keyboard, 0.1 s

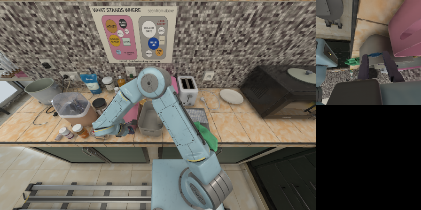R -158 594 301, 48 84 27, -49 0 87, 30. Base. Head 0 49. Camera 1557, 0 75 66, 100 0 0

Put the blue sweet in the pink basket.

> a8 r9 w15 e6 j1 x30
